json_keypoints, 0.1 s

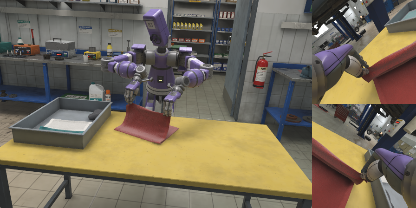R 599 -138 952, 24 -9 -97, 91 -34 25, 0, tips 12 38 124, 17 53 125, 3 53 126, -12 47 122. L 720 89 941, 23 -11 -97, -88 41 -25, 0, tips 17 -37 124, 23 -53 126, 5 -51 125, -13 -47 122. Base. Camera 2012 128 1453, -94 -7 -33, -10 99 5
{"right": {"points": [570.9, -127.7, 1068.4, 590.2, -134.8, 949.7, 608.3, -141.6, 954.8], "thumb": [12.0, 38.4, 123.6], "index": [17.0, 52.9, 124.8], "middle": [3.4, 53.0, 126.1], "ring": [-12.5, 47.5, 121.7]}, "left": {"points": [693.1, 102.7, 1057.1, 711.7, 93.4, 938.5, 729.3, 85.3, 943.5], "thumb": [17.1, -37.2, 124.5], "index": [22.8, -52.9, 126.5], "middle": [4.6, -50.6, 125.4], "ring": [-12.7, -47.2, 121.7]}, "base": [0.0, 0.0, 0.000]}

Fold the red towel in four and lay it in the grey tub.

{"right": {"points": [549.3, -116.2, 1037.1, 554.1, -118.0, 916.8, 572.7, -124.9, 919.3], "thumb": [18.4, 65.2, 111.3], "index": [19.4, 37.5, 118.7], "middle": [5.0, 42.8, 120.5], "ring": [-12.5, 47.4, 121.7]}, "left": {"points": [672.0, 114.0, 1029.0, 676.6, 110.8, 908.7, 694.6, 102.4, 911.3], "thumb": [18.6, -66.3, 111.3], "index": [18.8, -32.2, 117.2], "middle": [5.0, -42.2, 121.2], "ring": [-12.7, -47.5, 121.8]}}
